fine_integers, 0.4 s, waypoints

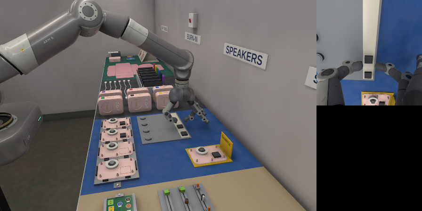R 722 163 837, -1 -1 -100, 100 -7 -1, 30, tips 0 -28 158, 30 125 156, 0 25 160, -30 116 165. Base. Camera 419 -644 1307, 22 89 -41, 97 -25 -2
72212,16282,83667,-22979,-21356,215,3006,0,-2823,15759,3034,12465,15649,0,2513,16026,-3034,11572,16460,0,0,0

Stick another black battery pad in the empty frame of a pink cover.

72157,16273,82759,-22958,-21434,31,2991,0,-2811,15768,3034,12430,15669,0,2500,16034,-3034,12401,15765,2,1,1
